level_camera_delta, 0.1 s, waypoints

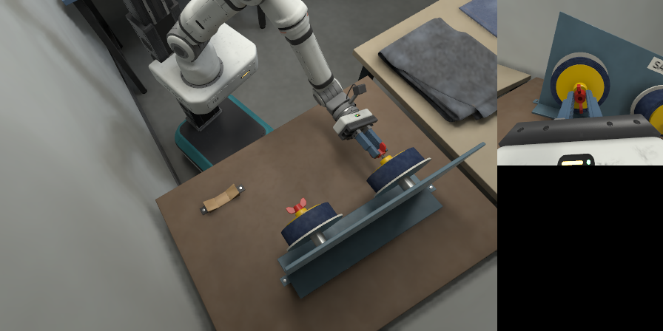R 248 759 329, 50 0 -87, -78 -43 -45, 22. Camera 1729, -11 92 37, 99 12 0

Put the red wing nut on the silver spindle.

R501500498500500500479
